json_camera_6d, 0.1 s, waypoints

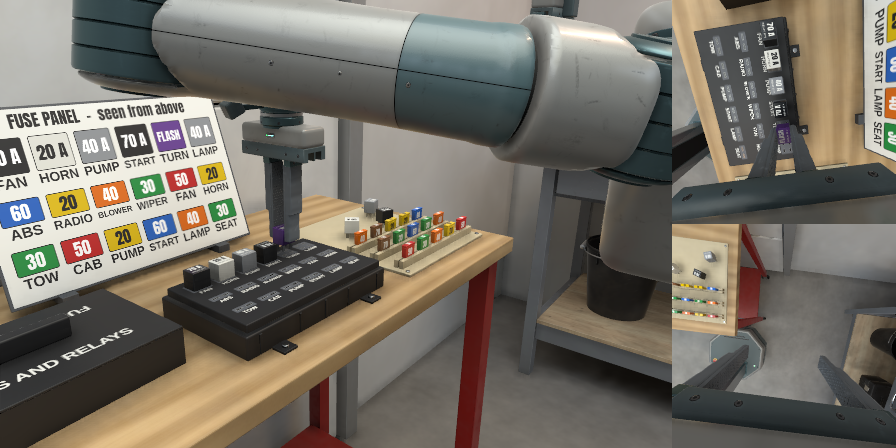R 451 -313 1165, 0 95 30, 65 -23 72, 128. L -81 11 847, -1 95 30, -77 -20 60, 21. Base. Camera 1212, 1 -95 -31
{"right": {"position": [0.451, -0.313, 1.165], "rotation": [-0.757, -0.202, 0.622, 0.654, -0.227, 0.722], "gripper": 0.128}, "left": {"position": [-0.081, 0.011, 0.847], "rotation": [-0.632, 0.231, -0.740, -0.775, -0.196, 0.601], "gripper": 0.021}, "base": [0.000, 0.000, 0.000]}

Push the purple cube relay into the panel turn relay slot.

{"right": {"position": [0.450, -0.313, 1.165], "rotation": [-0.757, -0.203, 0.621, 0.654, -0.228, 0.722], "gripper": 0.128}, "left": {"position": [-0.079, 0.018, 0.850], "rotation": [-0.641, 0.233, -0.732, -0.768, -0.194, 0.611], "gripper": 0.000}, "base": [0.000, 0.000, 0.000]}
